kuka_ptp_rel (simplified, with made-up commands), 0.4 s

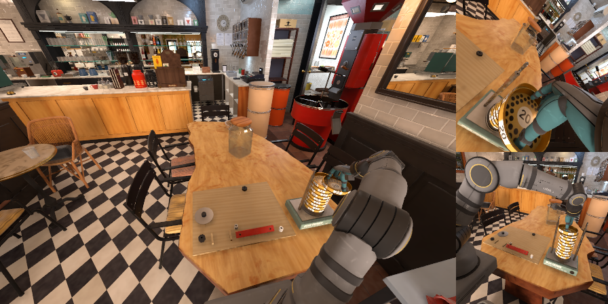R joints 61 27 3 76 32 57 -64, 400 -398 308, -1 1 -100, 99 -15 -1, 51, tips 4 -6 103, 15 79 107, 5 37 63. Torso joints 556. Base. Camera 26 140 788, 81 -16 -56, -20 -98 0

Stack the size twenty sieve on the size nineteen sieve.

PTP_REL {A1 -4.33, A2 8.77, A3 -0.67, A4 -13.46, A5 -2.64, A6 2.24, A7 6.32}
GRIP(80.3)
